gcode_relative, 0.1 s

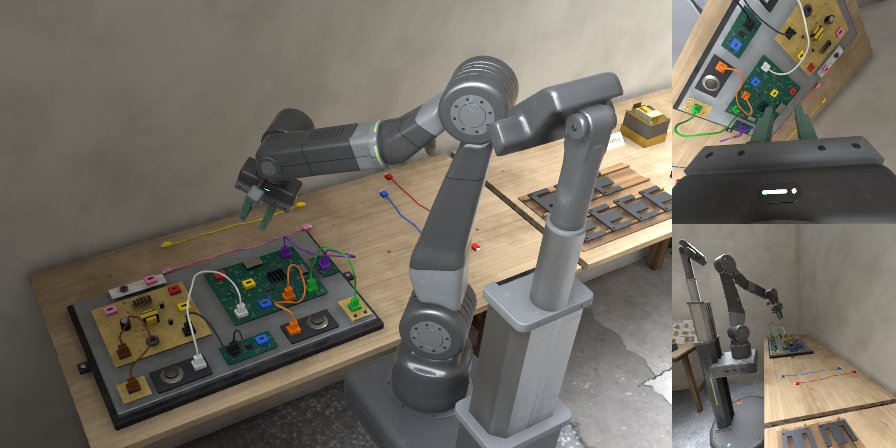R 399 200 282, 31 19 -93, 64 68 35, 30. Base. Camera -741 671 1206, 69 -39 -61, -48 -88 2

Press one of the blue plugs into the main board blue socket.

G91 G1 X7.9 Y-13.8 Z0.3 A1.7 B0.3 C-3.9 S30.0
